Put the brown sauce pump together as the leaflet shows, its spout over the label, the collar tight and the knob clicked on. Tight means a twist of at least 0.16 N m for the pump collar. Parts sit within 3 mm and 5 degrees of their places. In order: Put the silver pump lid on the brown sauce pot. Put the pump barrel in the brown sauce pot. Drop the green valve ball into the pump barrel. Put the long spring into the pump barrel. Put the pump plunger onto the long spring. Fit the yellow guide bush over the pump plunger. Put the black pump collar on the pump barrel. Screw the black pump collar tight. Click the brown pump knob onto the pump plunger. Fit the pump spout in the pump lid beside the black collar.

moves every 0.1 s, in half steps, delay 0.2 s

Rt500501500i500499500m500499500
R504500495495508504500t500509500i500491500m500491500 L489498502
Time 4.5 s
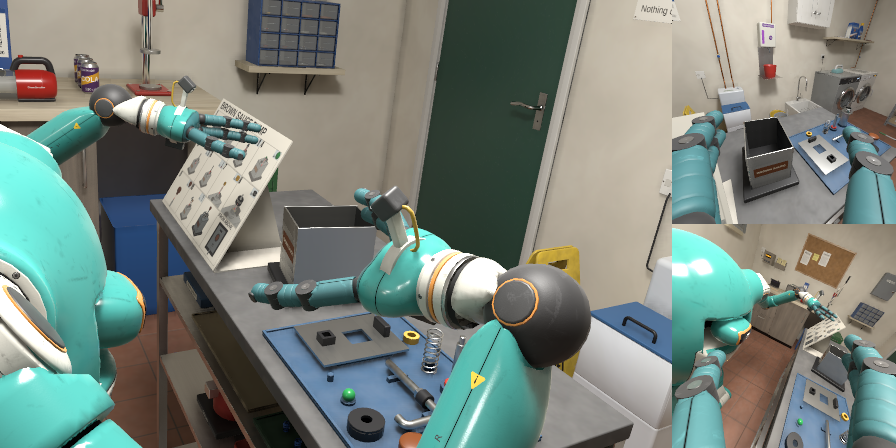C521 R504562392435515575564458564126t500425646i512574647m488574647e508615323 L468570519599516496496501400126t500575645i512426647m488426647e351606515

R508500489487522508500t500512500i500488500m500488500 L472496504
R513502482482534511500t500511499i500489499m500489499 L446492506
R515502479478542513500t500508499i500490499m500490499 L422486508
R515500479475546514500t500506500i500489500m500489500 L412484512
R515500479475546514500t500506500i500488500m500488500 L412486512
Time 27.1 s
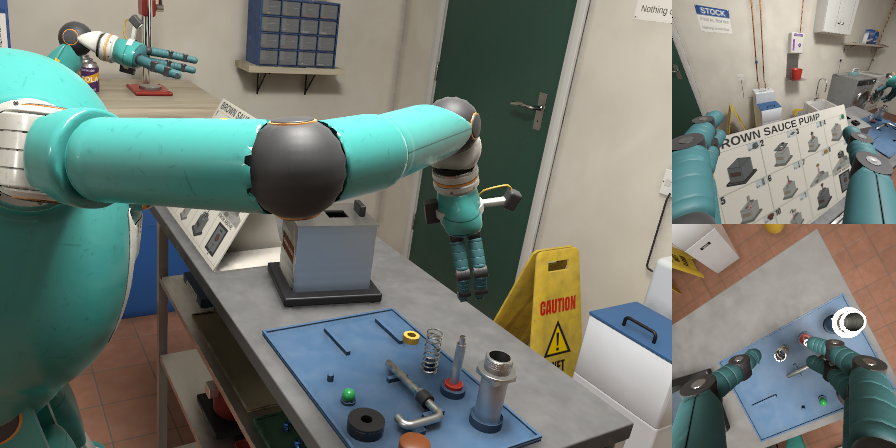C521 R560597452525596512512509401050t500466645i512533646m488533646e496544390 L421554606599517499499501400126t500575645i512426647m488426647e333609585

R534522432489478507500
R521526457493488505500
R510522483
R502514496
hold
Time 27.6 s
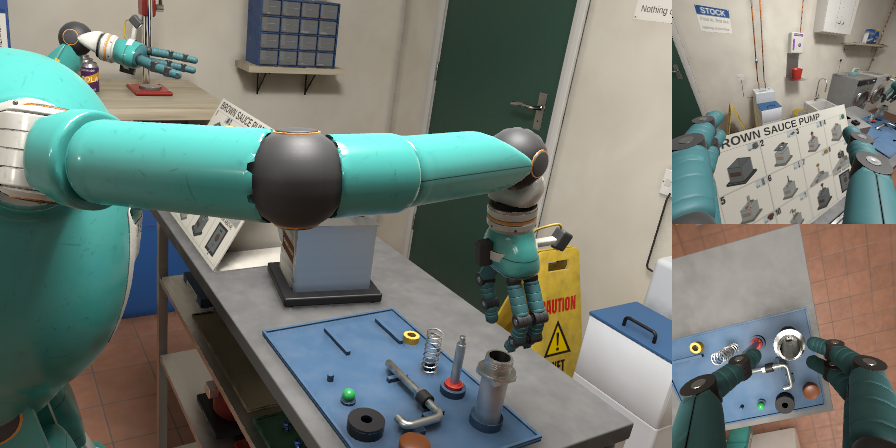C521 R569604434516599506530501405050t500466645i512533646m488533646e496546391 L422554606599517499499501400126t500575645i512426647m488426647e333609585

R500500500
hold
hold
R496520498t500505500i500496500m500496500
R493540495
R493542493t500505500i500496500m500496500
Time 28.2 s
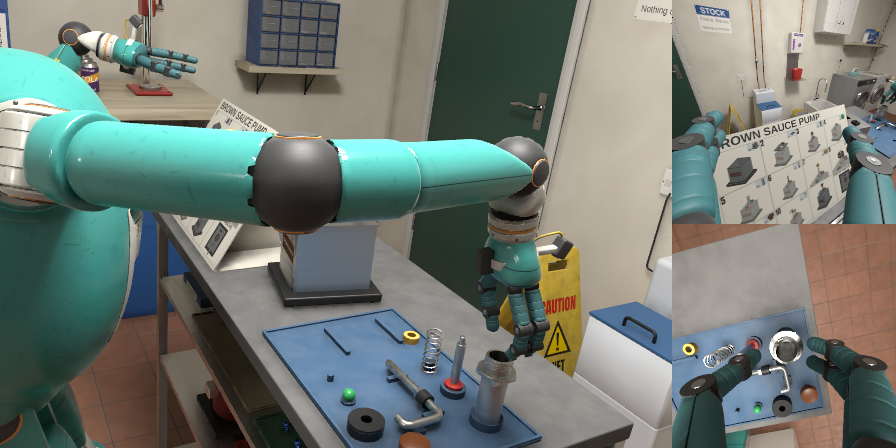C521 R569605434517598506530500405049t500466645i512533646m488532646e496547390 L421554606599517499499501400126t500575645i512426647m488426647e333609585

R498530496t500505500i500496500m500496500
R498516500500498500500t500505500i500496500m500496500
Rt500505500i500496500m500496500
R500500500t500505500i500496500m500496500
Rt500505500i500496500m500496500
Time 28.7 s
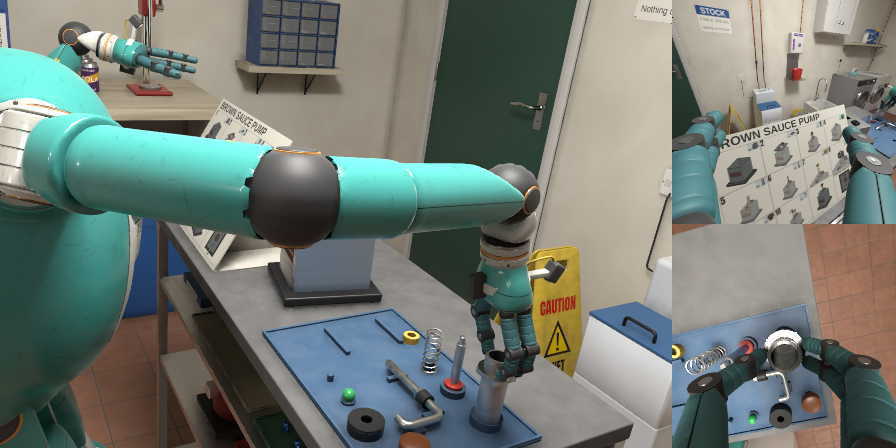C521 R567613433516599505531500405035t500474645i512526646m488526646e496549389 L421554606599517499499501400126t500575645i512426647m488426647e333609585

Rt500501500i500496500m500496500
Rt500504499i500498500m500498500
Rt500515494i500491497m500490497
Rt500525489i500484494m500483494
R500492500t500526488i500481493m500480493
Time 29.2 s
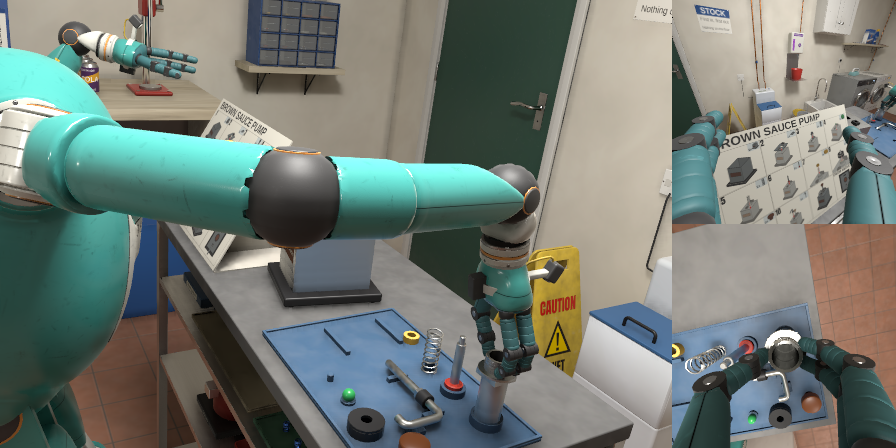C521 R568613433516599505531500405029t500477646i512523646m488523647e496549389 L421554606599517499499501400126t500575645i512426647m488426647e333609585

R500472502i500480493
R499444506502502498500m500480493
R493416511504502496500
R484402522507502491500
R474402537509504489500
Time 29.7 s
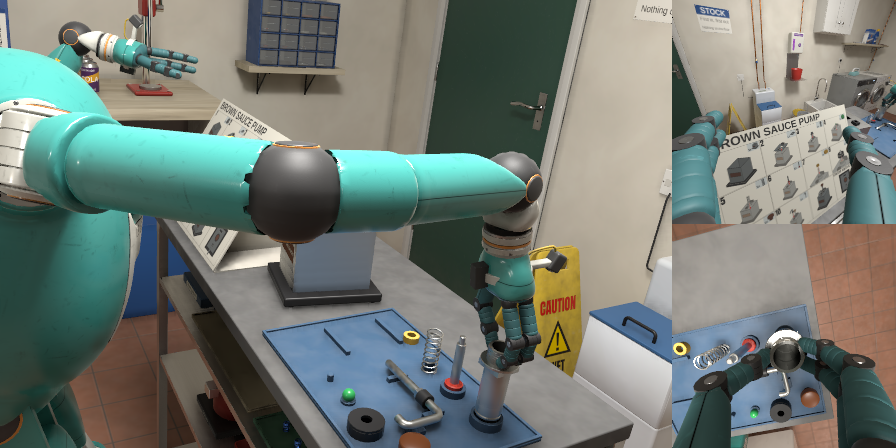C521 R567605434517598506530500405026t500480645i512523646m488522646e495545388 L422554606599517499499501400126t500575645i512426647m488426647e333609585

R466412554509504489500
R459424567509504489500
R454434576511504489500e494470503
R449444582511504489500e497472508
R446454587509506491500
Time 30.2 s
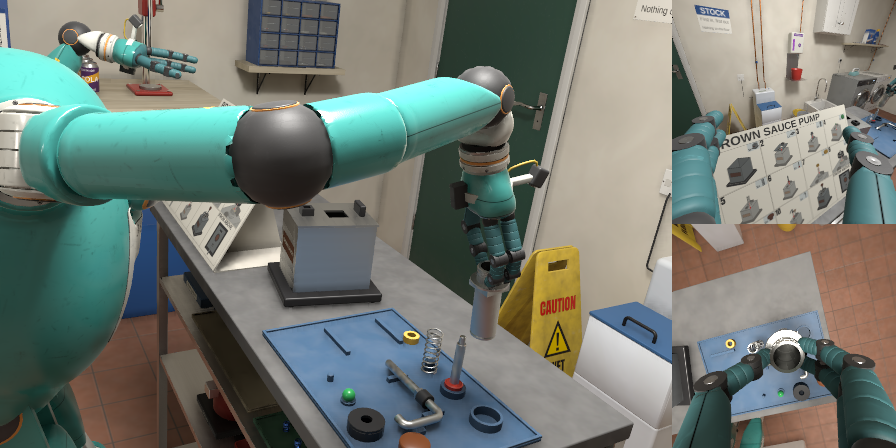C521 R559581448528595513527505404026t500480645i512523646m488522646e492536387 L422554606599517499499501400126t500575645i512426647m488426647e333609585

R444462593509506491500
R446470593506506495500
R444474593504504500500
R445478595500504502500
R444482595498506504500
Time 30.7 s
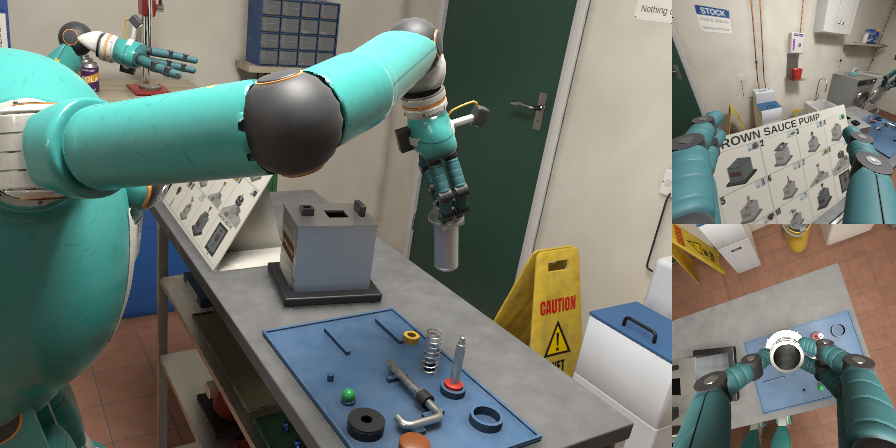C521 R545571472536592518523510403026t500480645i512523646m488522646e496532397 L422554606599517499499501400126t500575645i512426647m488426647e333609585

R445486597497506506500e515476593
R443490599493506511500
R443492597491506513500
R443496597491506513500
R443498597491506511500
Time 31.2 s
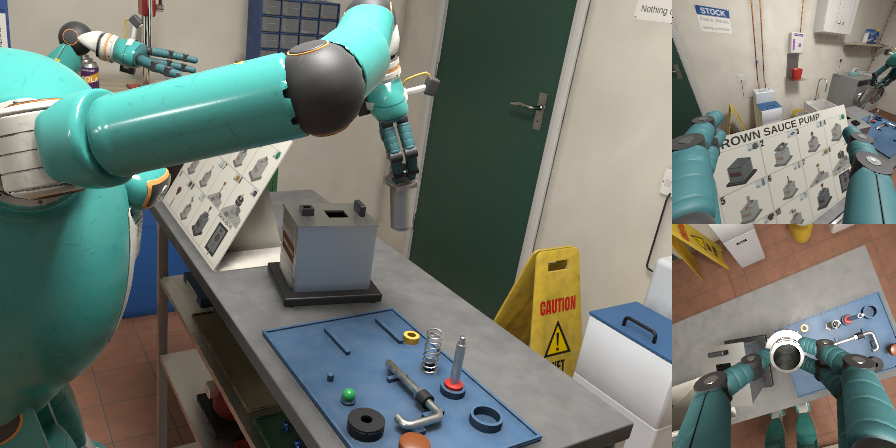C521 R530567499530595513517508402026t500480645i512523646m488522646e500527422 L421554606599517499499501400126t500575645i512426647m488426647e333609585

R443502597491504511500
R446506593491504511500
R451510584493504509500
R463516565497502506500
R480520535
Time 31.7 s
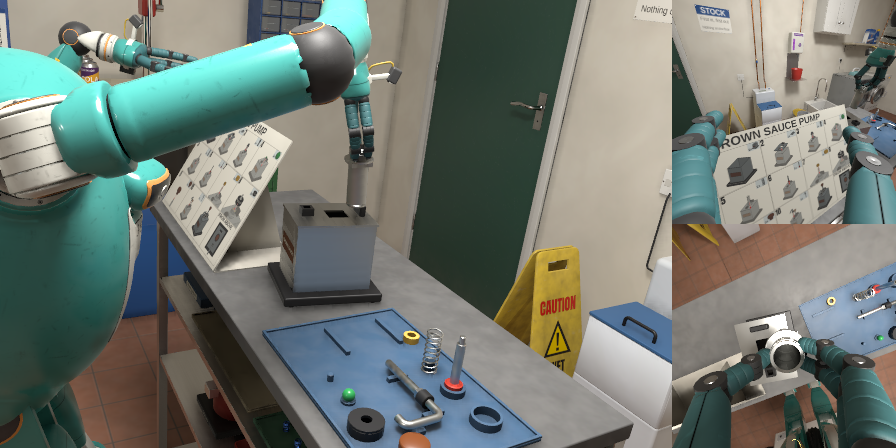C521 R515568525519598503512501401026t500480644i512523646m488522646e495526452 L421554606599517499499501400126t500575645i512426647m488426647e333609585

R493518511500500500500
hold
hold
hold
hold
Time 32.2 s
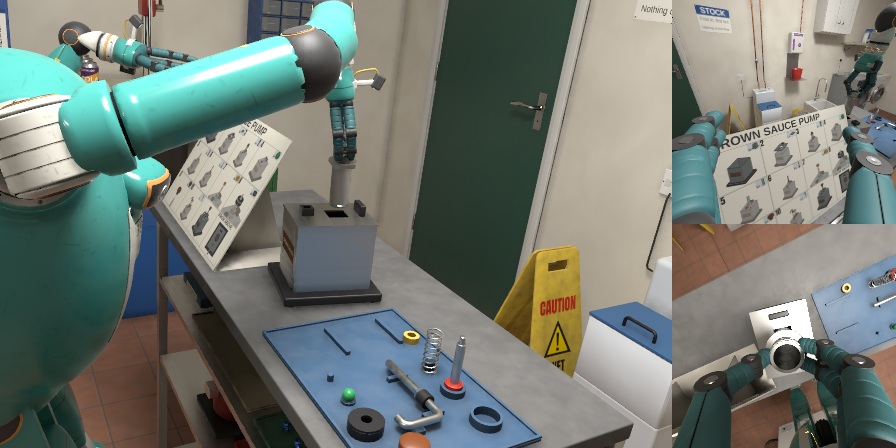C521 R511572532517598502511500401026t500480644i512523646m488522646e493528457 L422554606599517499499501400126t500575645i512426647m488426647e333609585

hold
R500510502496502502500
R498520504494502505500
R499524506
R500518502498500502500
R500514500
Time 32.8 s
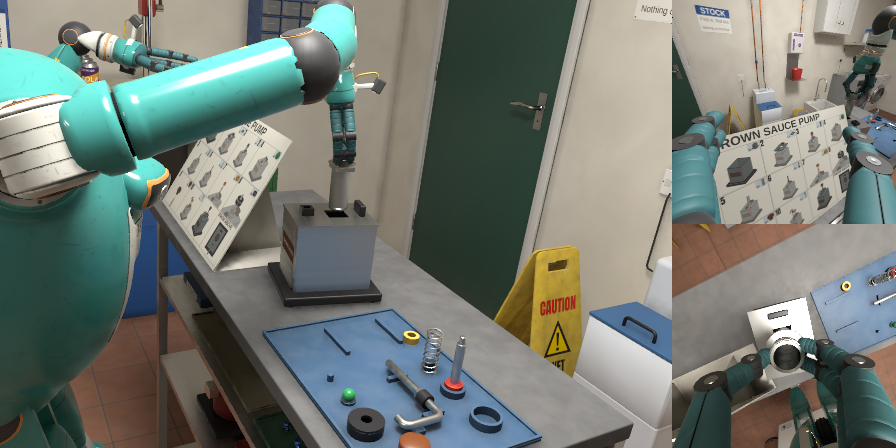C521 R511574532516599500510498401026t500480644i512523646m488522646e493529459 L421554606599517499499501400126t500575645i512426647m488426647e333609585

R500510500
R498506500t500524490
hold
R500498500
hold
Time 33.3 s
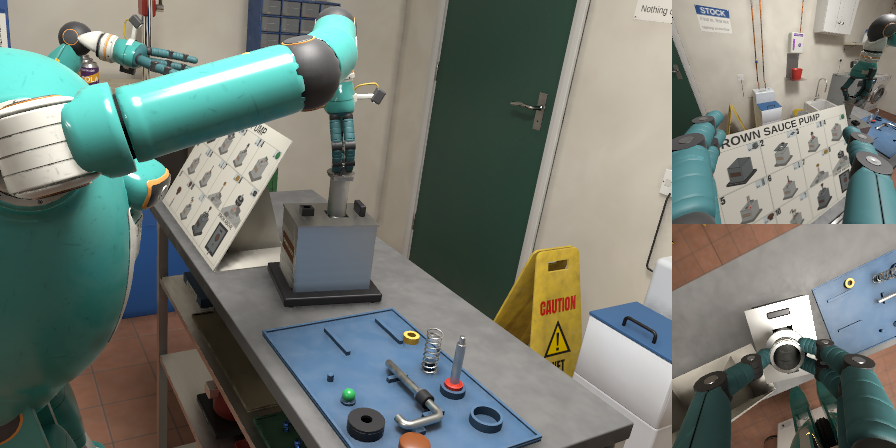C521 R511578532515599499510498401026t500480645i512523646m488522646e494531459 L422554606599517499499501400126t500575645i512426647m488426647e333609585

hold
R500514500
R500532500
R500550498
R500558500
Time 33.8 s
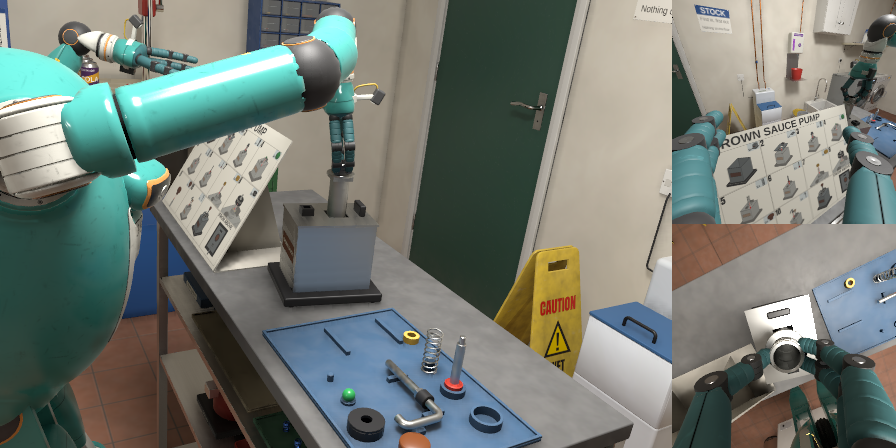C521 R511580532515599499510498401026t500480645i512523646m488522646e494533459 L421554606599517499499501400126t500575645i512426647m488426647e333609585

R500556500
R498548500
R498534500
R498522500
R500514500
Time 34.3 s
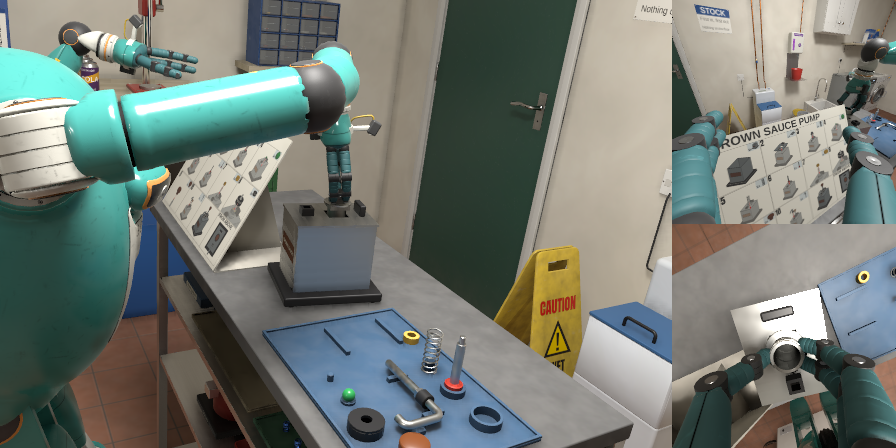C521 R511594532515599499510498401026t500480645i512523646m488522646e496540459 L421554606599517499499501400126t500575645i512426647m488426647e333609585

R500510500
R500506500
hold
hold
hold
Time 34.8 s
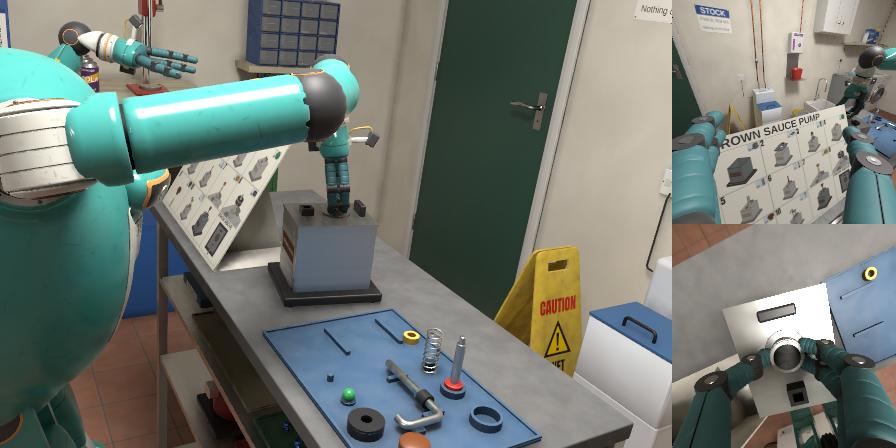C521 R511598533515599499510498401026t500480645i512523646m488523646e497541458 L421554606599517499499501400126t500575645i512426647m488426647e333609585

hold
Rt500512496i500489497m500489497
R500498500t500501500i500499500m500499500
Rt500499500i500501500m500501500
R500494500t500498500i500503500m500503500
R502480496t500498500i500503500
R502466486502500498500m500502500
R503464455506498495500i500499500m500500499
R507470423511496491500t500498500i500499500
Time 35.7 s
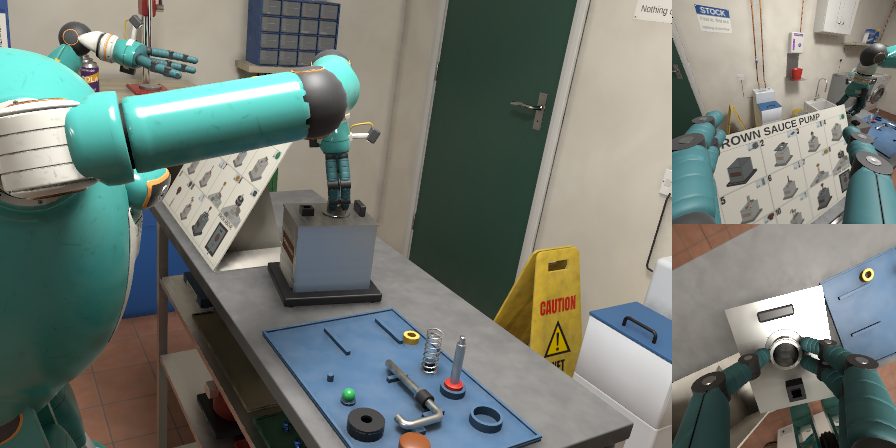C521 R511593531515599500510498401033t500476645i512527647m488526647e497539457 L421554606599517499499501400126t500575645i512426647m488426647e333609585

R511486400515496488500t500497500m500500501
R510502392517494486500m500501501
R508516390517494486500t500498500i500501500e512500358
R508522390515492486500
R508526392511492489500
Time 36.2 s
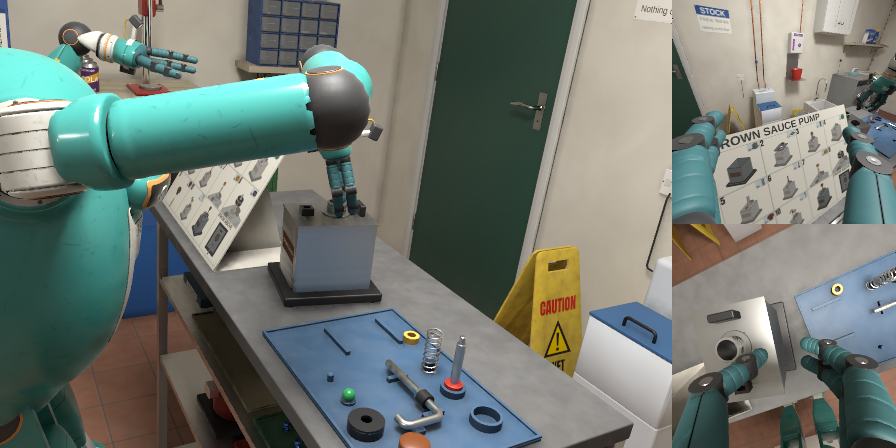C521 R513591506527595514515510402036t500473645i512526646m488526647e503536423 L422554606599517499499501400126t500575645i512426647m488426647e333609585

R508528394509492491500
R508534396506494495500
R510536396500494498500
R511538400492494503500
R509542402487494506500e460500428
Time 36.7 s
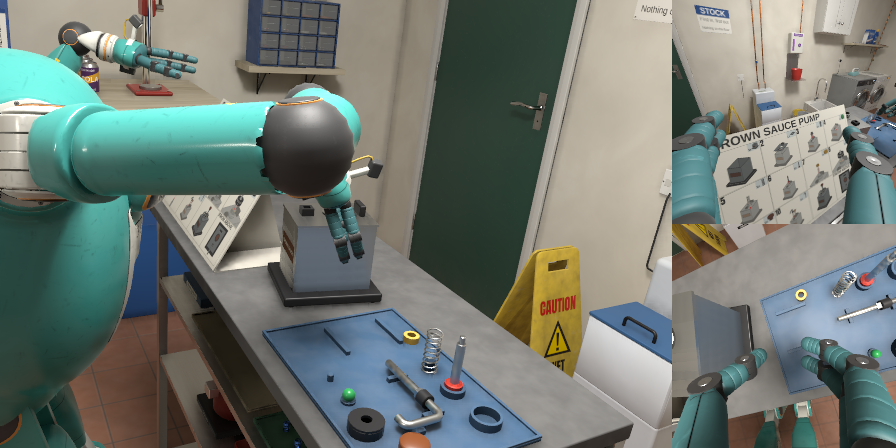C521 R515598480533592523522516404037t500472645i512527647m488526647e497539395 L421554606599517499499501400126t500575645i512426647m488426647e333609585

R509544404485494510500e461498444
R511548404483496512500e464500452
R511554406481496512500
R510558414481496512500
R508562429483498512500
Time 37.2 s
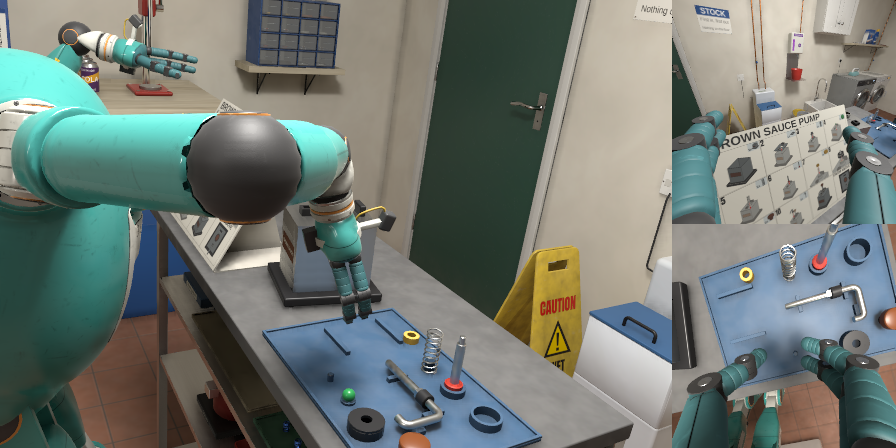C521 R518612451524596511527504404037t500472645i512527647m488526647e484540374 L421554606599517499499501400126t500575645i512426647m488426647e333609585

R506564445487498510500
R503552471
R501536490
R500516498
R500504500
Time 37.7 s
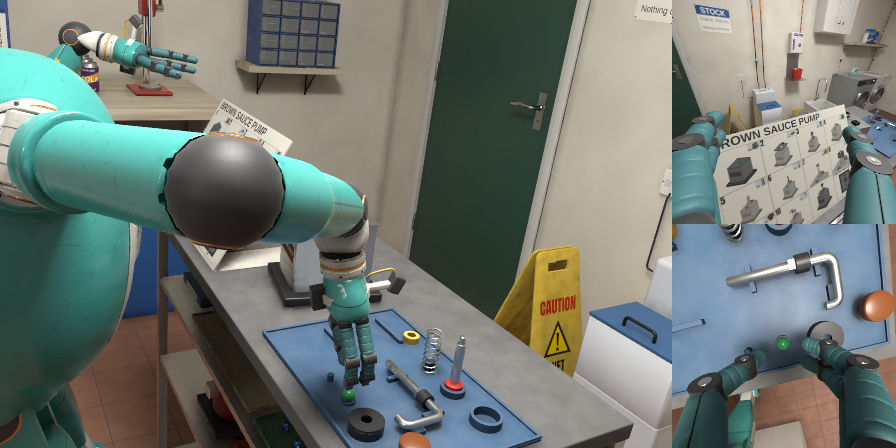C521 R519626438518598502529497404037t500472645i512527647m488526647e483543371 L421554606599517499499501400126t500575645i512426647m488426647e333609585

hold
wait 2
R502520504t500505500i500495500m500495500
R503540508
R503542506t500505500i500495500m500495500
R500532504t500505500i500495500m500495500
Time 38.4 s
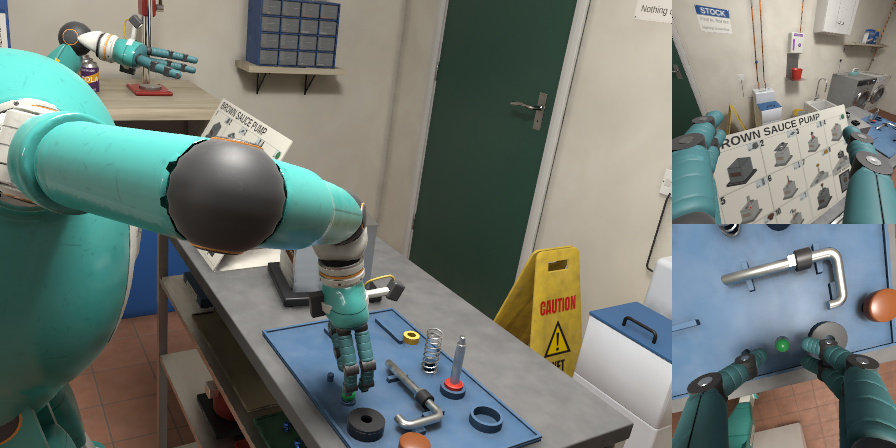C521 R519630439518598502529497404032t500475645i512524647m488524647e484547373 L421554606599517499499501400126t500575645i512426647m488426647e333609585

R500518500t500505500i500495500m500495500
Rt500505500i500495500m500495500
Rt500505500i500495500m500495500
Rt500505500i500495500m500494500
Rt500505500i500495500
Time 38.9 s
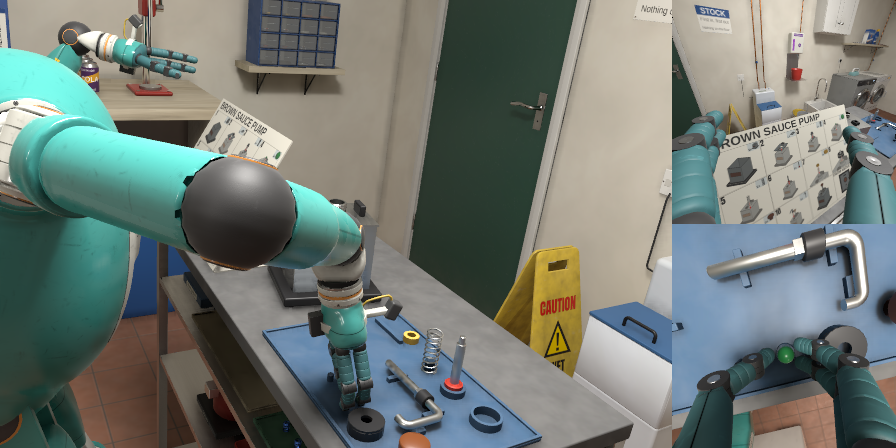C521 R519635439518598502529497404018t500482645i512517647m488519647e486549373 L421554606599517499499501400126t500575645i512426647m488426647e333609585

Rt500499500i500495500m500494500
Rt500499500i500499500m500493499
Rm500492499
Ri500501500m500492499
hold
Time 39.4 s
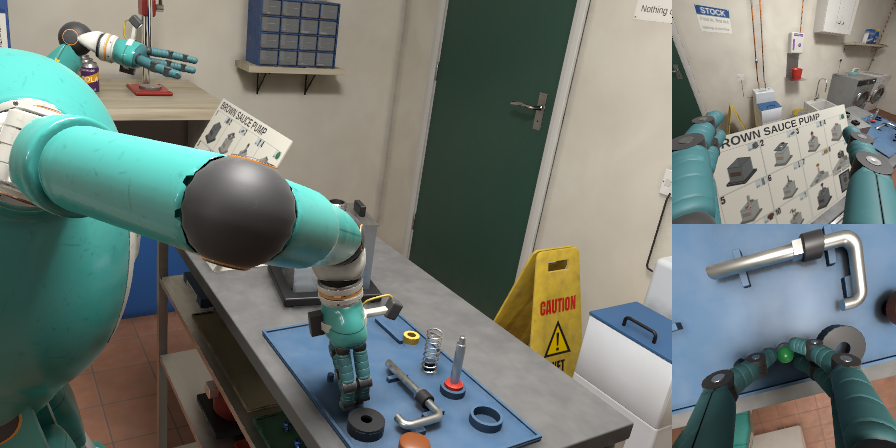C521 R519635439518598502529496404015t500483646i512513647m488518648e486549374 L421554606599517499499501400126t500575645i512426647m488426647e333609585

R498502504m500491499
R499488506
R498472514m500491499
R496454539504496498500t500504499i500497499m500496498e508480515
R491446565505490493500t500508497i500495498m500496497
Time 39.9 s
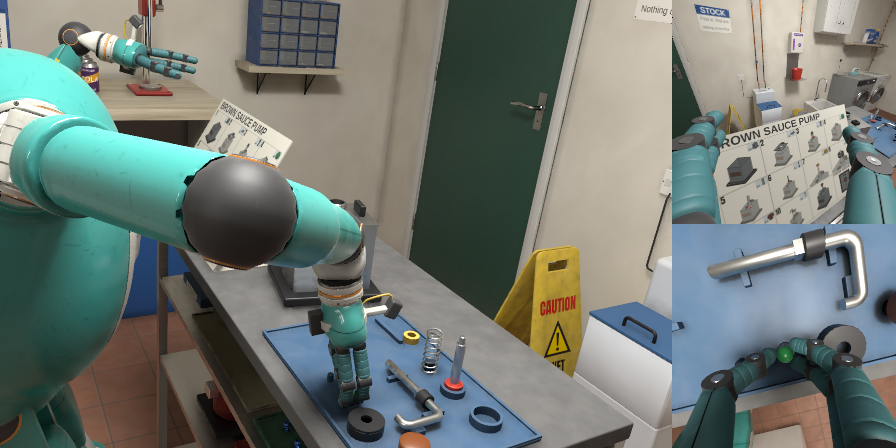C521 R519634440518598502529497404013t500483646i512514647m488512648e486548374 L422554606599517499499501400126t500575645i512426647m488426647e333609585

R489444582507486489500t500509497i500494498m500496497
R490446590509482487500t500508497m500494498
R490446592510480485500t500508497m500493498
R489446594510478483500
R488450592508476485500m500493497
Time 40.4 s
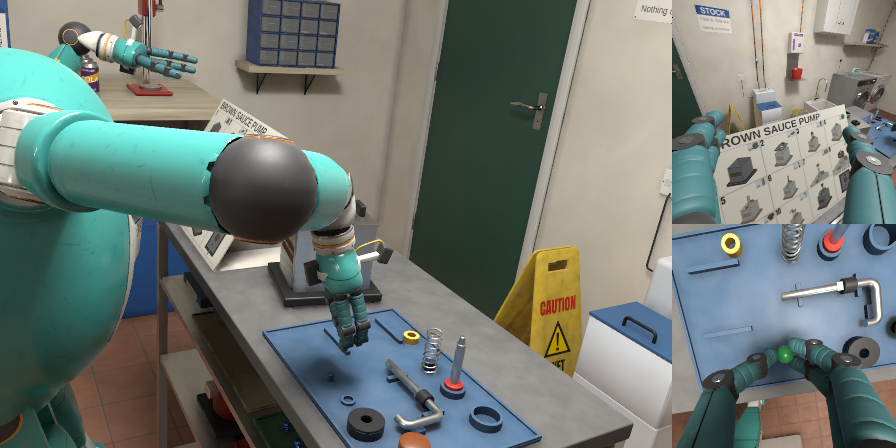C521 R518619460526596510540499408010t500485646i512512646m488512647e492545383 L421554606599517499499501400126t500575645i512426647m488426647e333609585

R489450596507476487500i500494498e529486563
R491452596505476489500e528482569
R491452594503474494500
R489450596500474498500
R489452598498476500500
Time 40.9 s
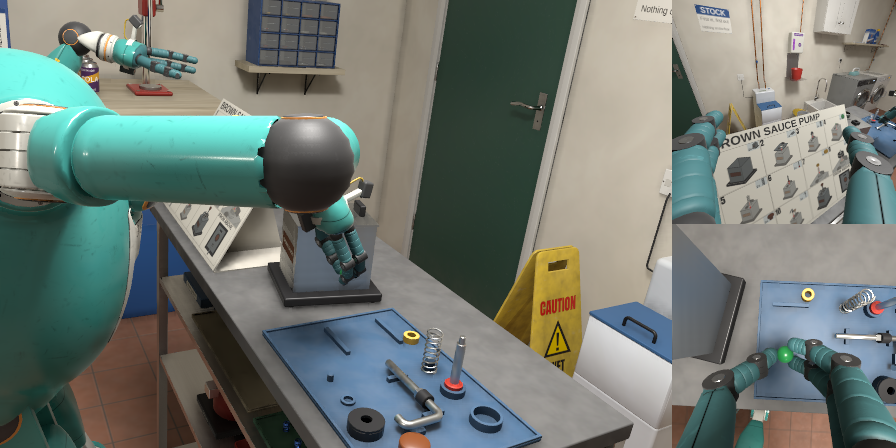C521 R515605486533591523559498419010t500485646i512512646m488511647e500542400 L421554606599517499499501400126t500575645i512426647m488426647e333609585

R491456598496476502500
R491456600497478506500
R491458600497480506500
R489464600497480506500
R490478592497484506500
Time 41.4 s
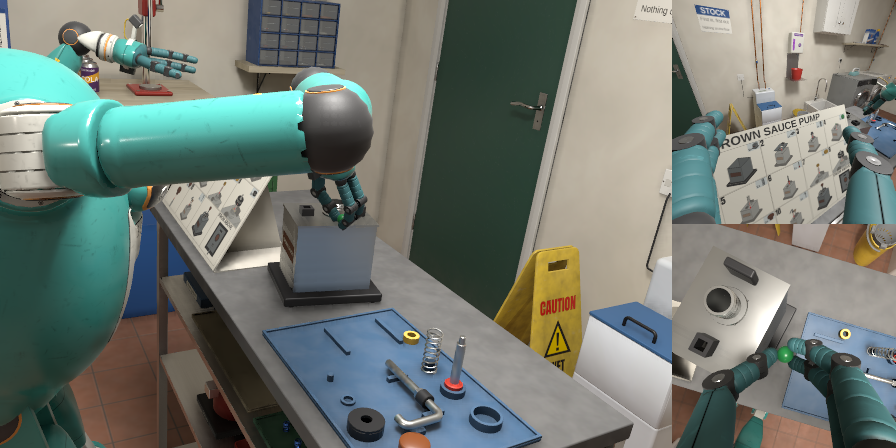C521 R512592513525593527575499434010t500485646i512512646m488511647e503538425 L421554606599517499499501400126t500575645i512426647m488426647e333609585

R493494577498490504500
R495510547e491500547
R498520516500498500500
R500516500m500494498
hold
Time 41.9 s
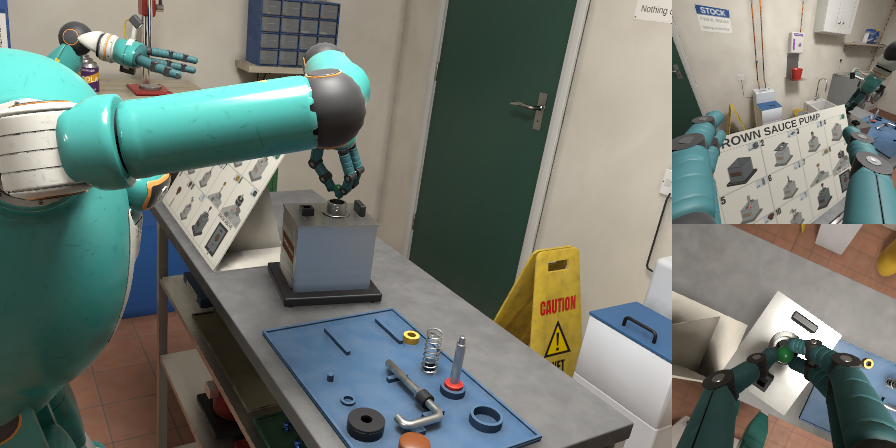C521 R511590532519595527582500443010t500485646i512512646m488511647e502538442 L421554606599517499499501400126t500575645i512426647m488426647e333609585

hold
hold
R500500500
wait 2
Rt500504499i500497499m500497499
R500498500t500499500i500499500m500499500
Rt500499500i500502500m500502500
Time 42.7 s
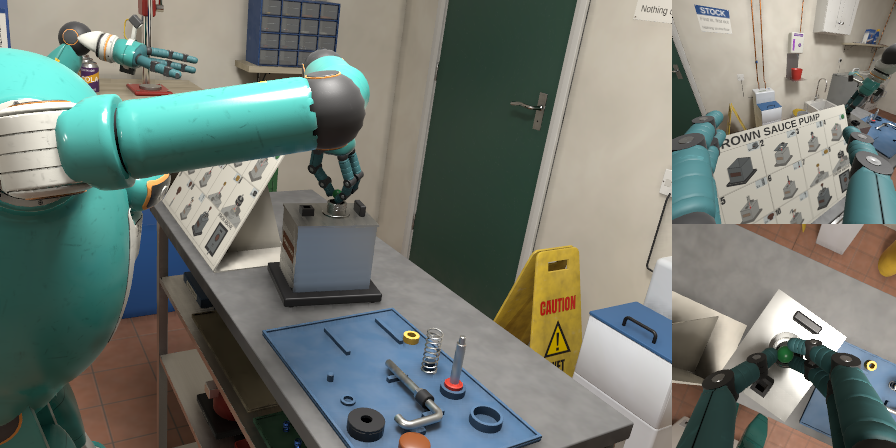C521 R511592532519594527582500443010t500485646i512512646m488512647e502539441 L421554606599517499499501400126t500575645i512426647m488426647e333609585

R502494500t500498500i500503500m500503500
R505482493t500497500i500504500m500504500
R510474483500502498500t500492500i500508500m500510500
R525482457502506496500t500488499i500513500m500514499
R542496431501510494500
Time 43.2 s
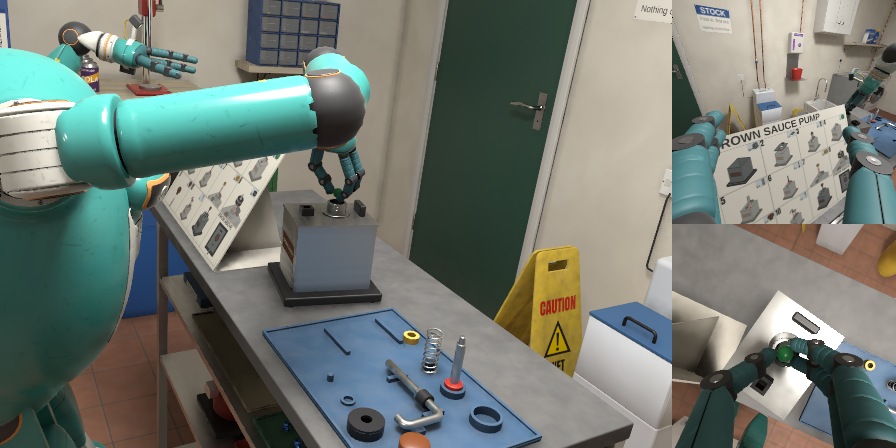C521 R511589531519594527582500443017t500481646i512516647m488515647e502537440 L421554606599517499499501400126t500575645i512426647m488426647e333609585

R554512413503514490500t500495500
R554524409503516490500
R554530409503518492500
R554532411501520494500i500501500
R554534411498522500500
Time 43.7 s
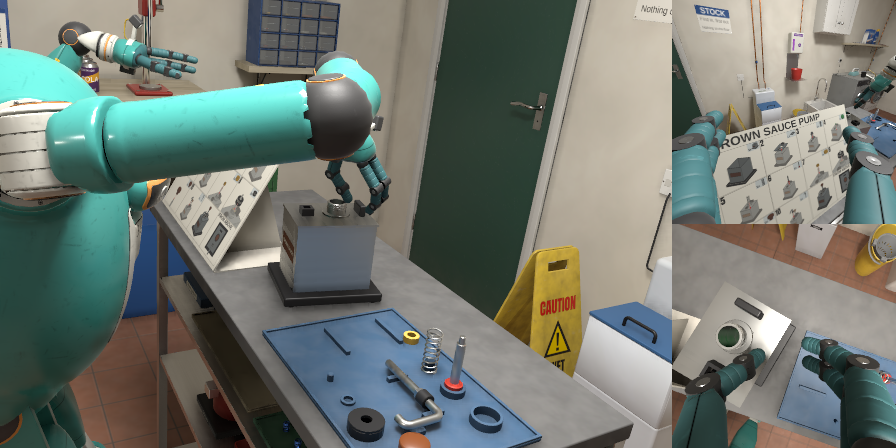C521 R524591510529592526575495434040t500471646i512527647m488528646e503538418 L422554606599517499499501400126t500575645i512426647m488426647e333609585

R554536413497520506500
R556538413495520513500
R556540413494518517500e491510459
R557540415492518519500
R555542417490516521500
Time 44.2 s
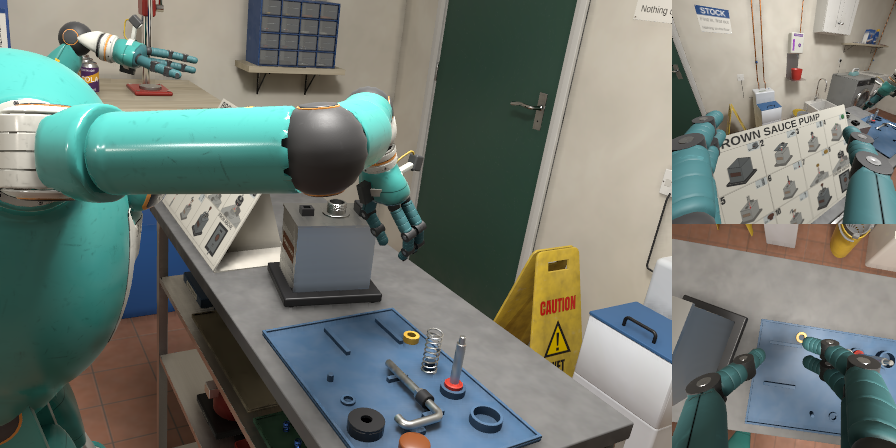C521 R538600486529594519561497421040t500471646i512528647m488528646e500542402 L421554606599517499499501400126t500575645i512426647m488426647e333609585

R550544424490512519500
R541540437493510513500
R526534461497506506500
R510528483
R504516496
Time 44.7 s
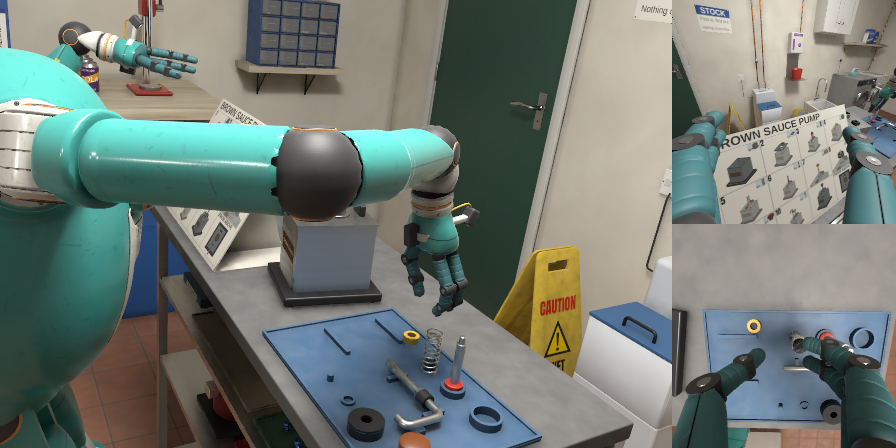C521 R551612465515598510551501414040t500471646i512528647m488528646e500547398 L422554606599517499499501400126t500575645i512426647m488426647e333609585

hold
hold
hold
hold
R500520498t500506500i500495500m500495500
R502538496
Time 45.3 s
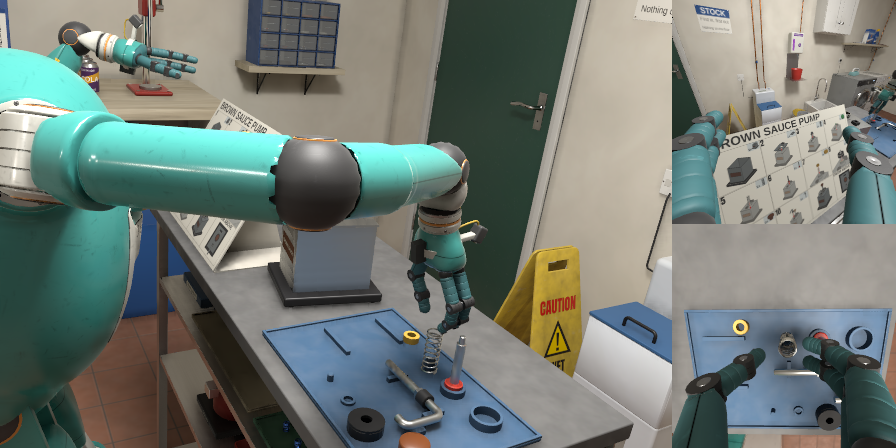C521 R551615464515598509551500414040t500471646i512528647m488528646e500548398 L421554606599517499499501400126t500575645i512426647m488426647e333609585

R502542496t500506500i500495500
R502530498t500506500i500495500m500496500
R500516500t500506500i500495500m500496500
Rt500506500i500495500m500496500
Rt500506500i500495500m500496500
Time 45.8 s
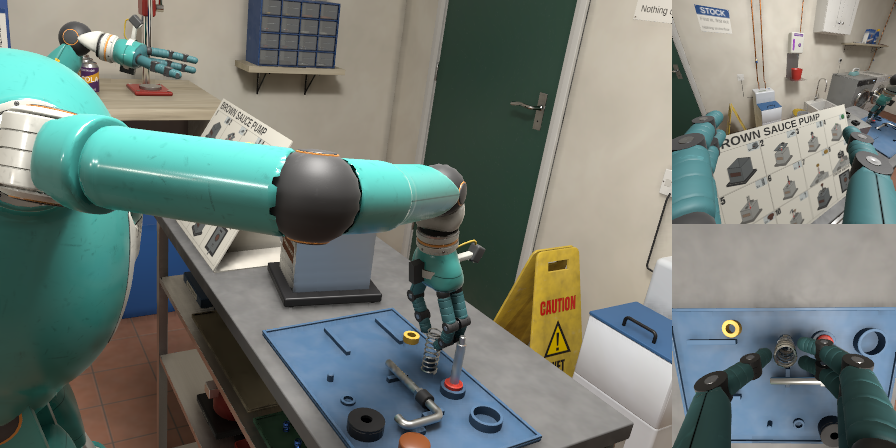C521 R552623463515598509551500414024t500480646i512521647m488522646e500552398 L421554606599517499499501400126t500575645i512426647m488426647e333609585

Rt500501500i500495500m500496500
Rt500503498i500498499m500498499
Rt500508497i500495498m500496499
R500498500t500513495i500493497m500494498
R500480500m500493497
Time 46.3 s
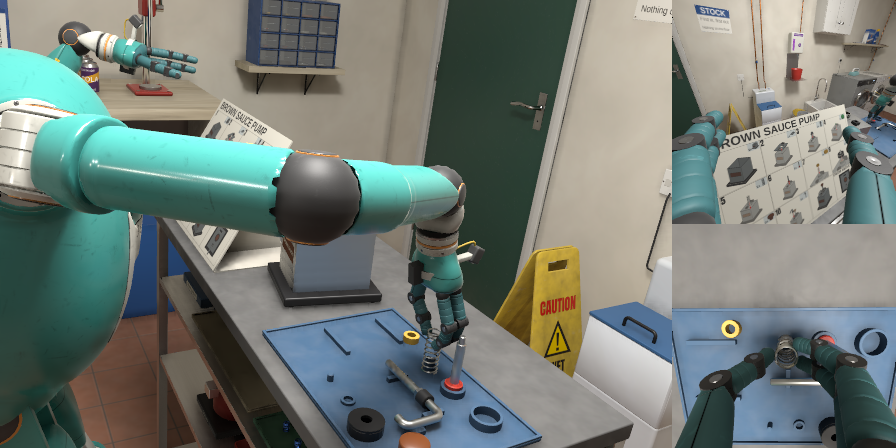C521 R552623463515598509551500414019t500483646i512518647m488520646e500552398 L421554606599517499499501400126t500575645i512426647m488426647e333609585

R498460504i500491497m500491497
R485442524501492494500
R467432546503484488500
R455430564502472480500e496462504
R450436572501462474500e497464510
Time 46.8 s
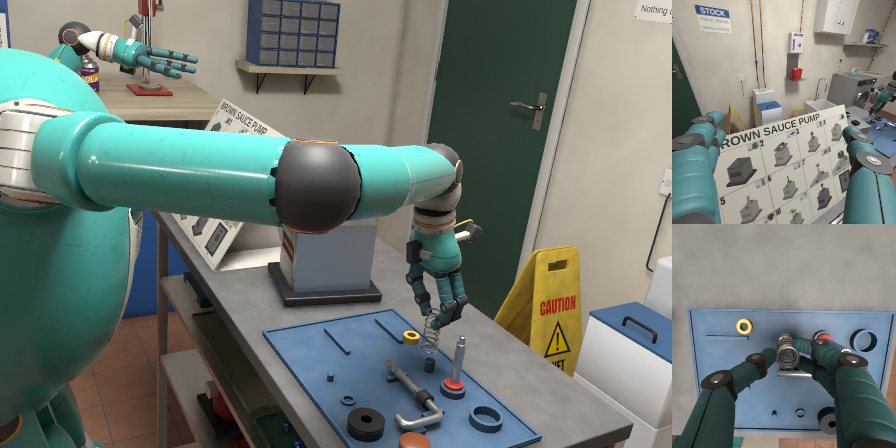C521 R548611469519598511556499417017t500484645i512518647m488520646e500547398 L422554606599517499499501400126t500575645i512426647m488426647e333609585

R446438577501456474500e500468518
R447438579497452476500
R447440579492448483500
R447438581489446491500
R447440583486444504500
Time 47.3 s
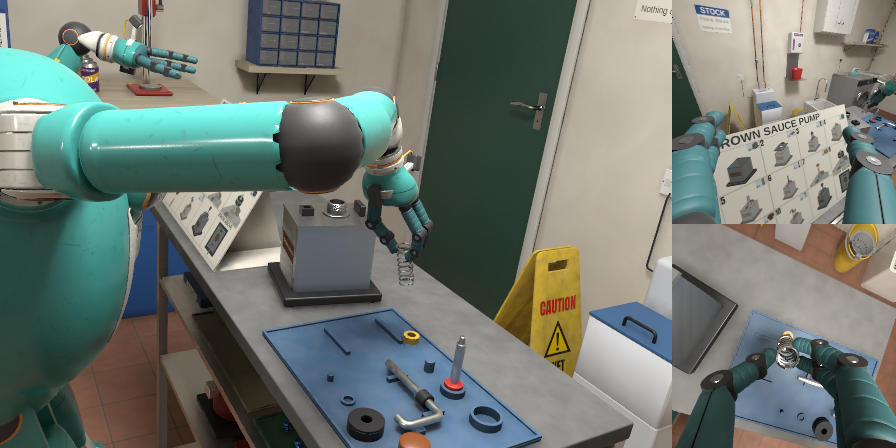C521 R536596487534592520580483442017t500484645i512518647m488520646e500540402 L421554606599517499499501400126t500575645i512426647m488426647e333609585

R449442582485446514500
R449442584484448522500
R451444582487452526500
R453450578491462525500
R459462567494472519500
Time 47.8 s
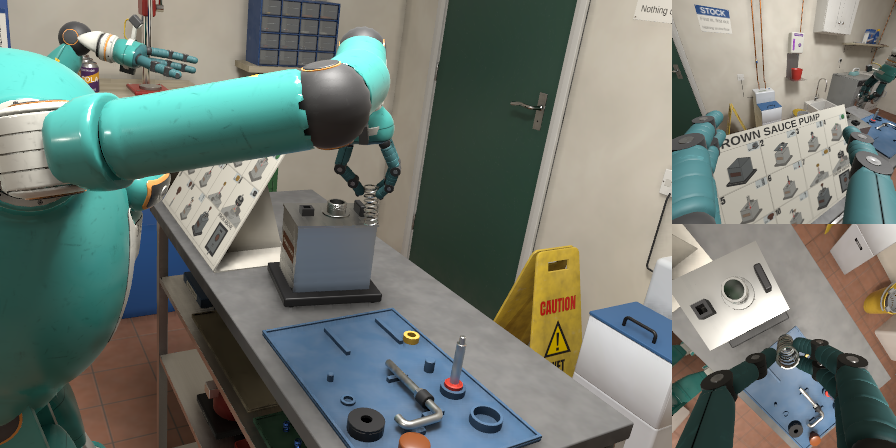C521 R520578513510597520599491495017t500484645i512518647m488520646e502533428 L422554606599517499499501400126t500575645i512426647m488426647e333609585

R473486543497484510500
R486506522498494504500
R497510506
R500504500
hold
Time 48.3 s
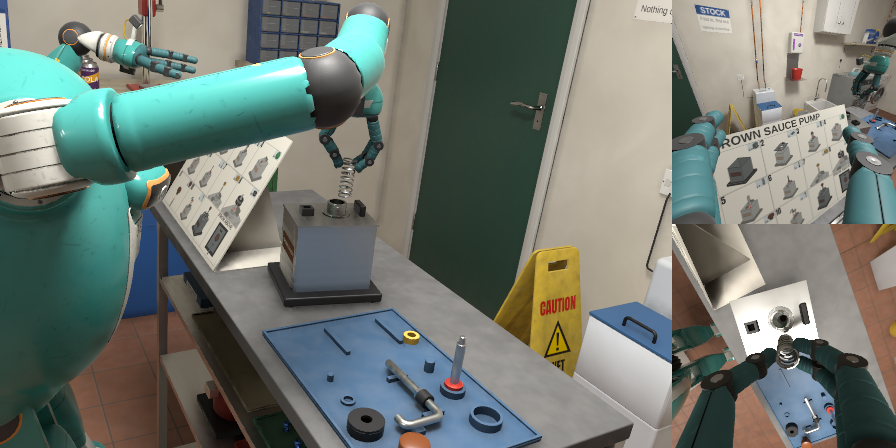C521 R514575523498598517600500509017t500484645i512518647m488520646e500532441 L421554606599517499499501400126t500575645i512426647m488426647e333609585

hold
hold
R497506506512500501500
R491512513524500499500
R488516516532500500500
R486516516534500500500
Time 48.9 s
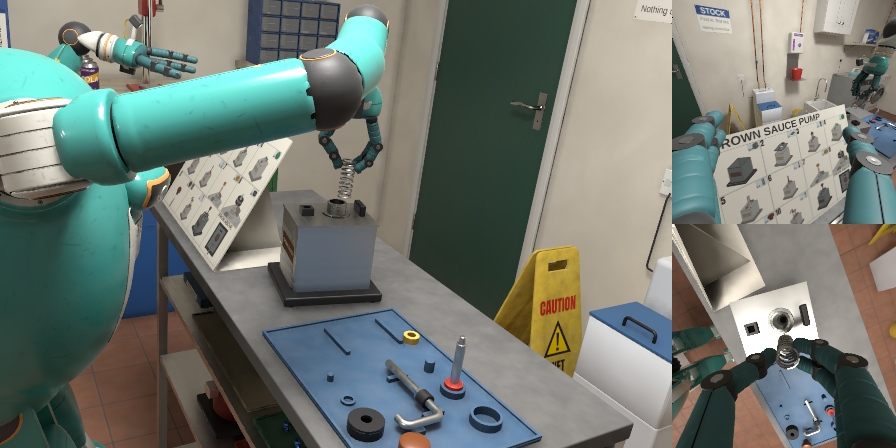C521 R513576524498597523600500509017t500484645i512518647m488520646e501534437 L421554606599517499499501400126t500575645i512426647m488426647e333609585

R491518509526500501500e509522459
R496518502516500502500
R500516496
R499510494496500500500
R498508504484500498500
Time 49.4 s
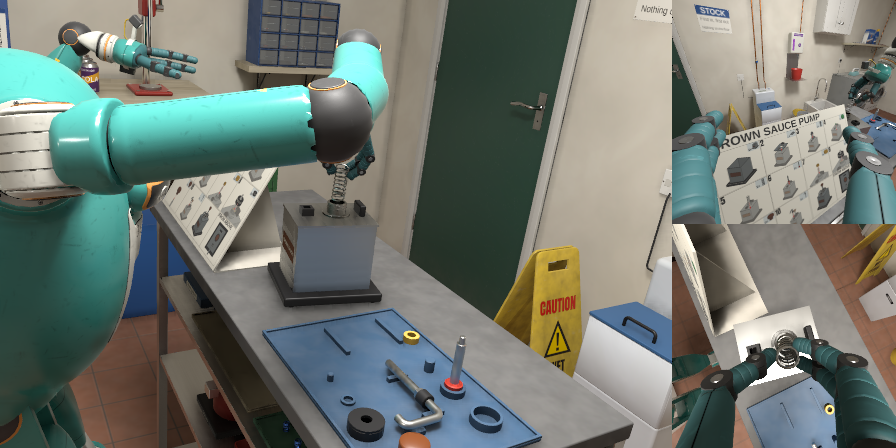C521 R511580527498590544600498508017t500484645i512518647m488520646e504540428 L421554606599517499499501400126t500575645i512426647m488426647e333609585

R498508516475500497500
R500506514480500498500
R500500504492500499500
hold
hold
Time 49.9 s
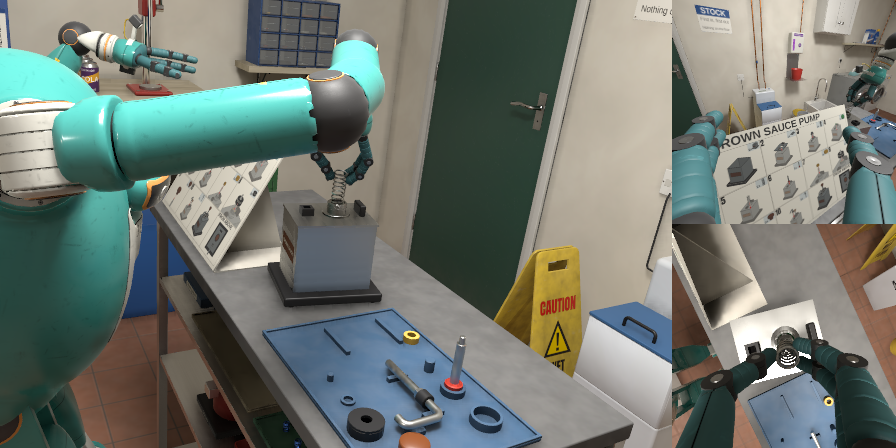C521 R511582529499595532600498509017t500484645i512518646m488520646e502538437 L421554606599517499499501400126t500575645i512426647m488426647e333609585

hold
hold
R499506510488500497500
R498514518475500497500
R496530519475500497500
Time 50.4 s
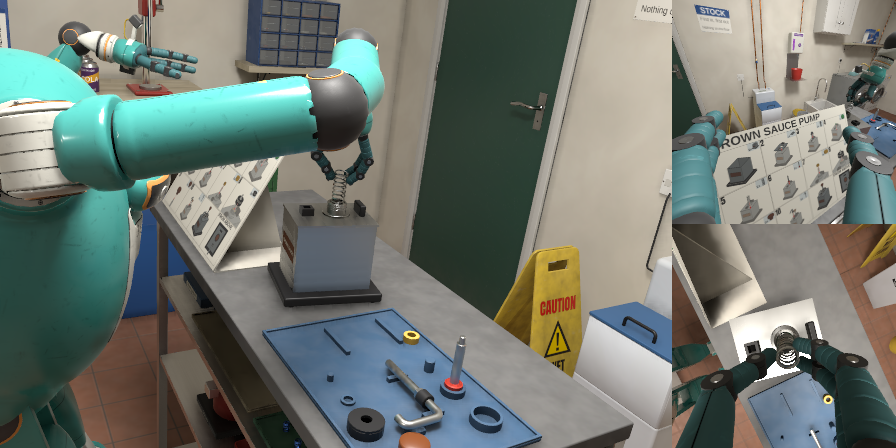C521 R511582528500595531600498509017t500484645i512518646m488520646e502537439 L421554606599517499499501400126t500575645i512426647m488426647e333609585

R497542512484500498500
R501540506492500499500
R500530502496500498500
R500516502
R498506502
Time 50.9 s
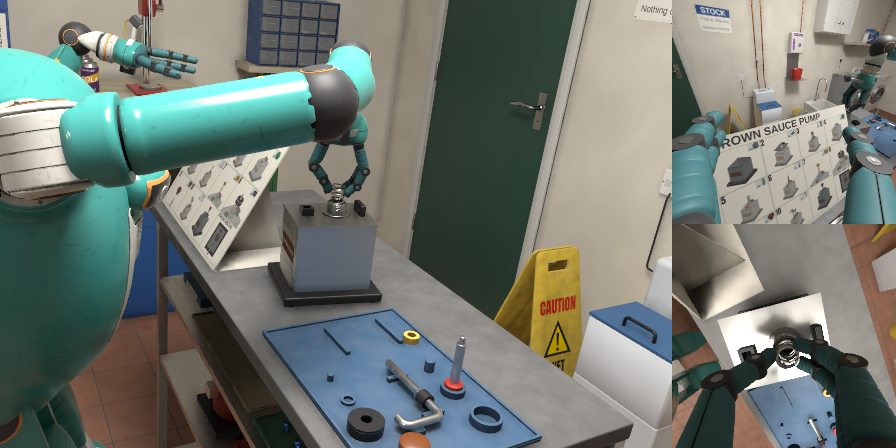C521 R511591531501599515600498509017t500484645i512518646m488520646e500539449 L422554606599517499499501400126t500575645i512426647m488426647e333609585

hold
hold
Rt500508497i500493498m500494498
R500498500t500503499i500498499m500498499
R500496500t500499500i500501500m500501500
R502494498t500498500i500502500m500502500
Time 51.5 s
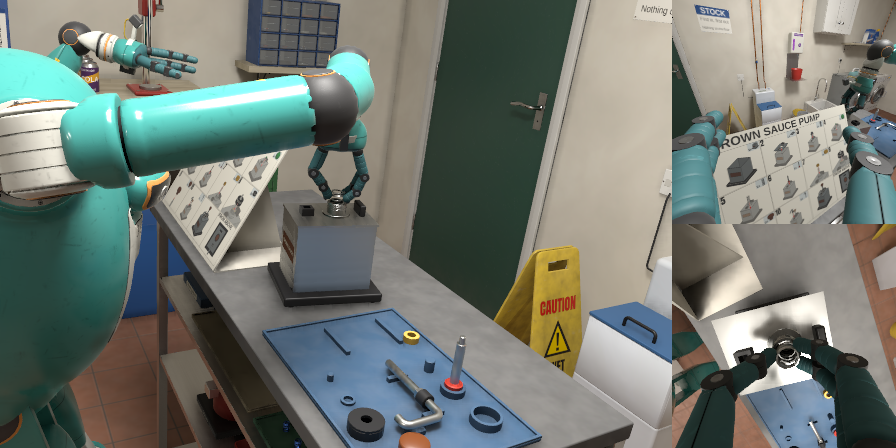C521 R511592532501599515600497509018t500484645i512518647m488520646e500539449 L421554606599517499499501400126t500575645i512426647m488426647e333609585

R507488489t500497500i500503500m500503500
R513484476500504498500t500496500i500504500m500504500
R529492452503514494500t500493500i500504500
R544502428507524487500m500501500
R552510411510534483500t500497500i500501500m500499500
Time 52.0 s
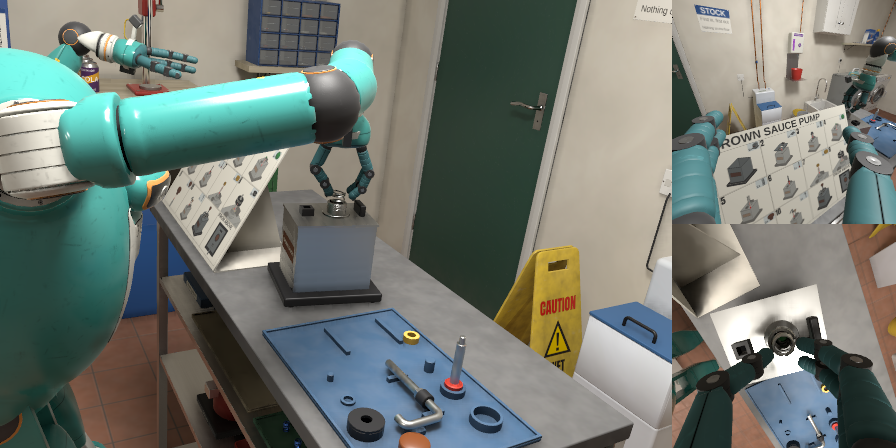C521 R514589526504599516600495505028t500478646i512523647m488524646e501538443 L421554606599517499499501400126t500575645i512426647m488426647e333609585

R554514407514542480500
R555518405516548480500
R556518407516550484500e494498398
R556520409517552492500e489502409
R556520407516554498500
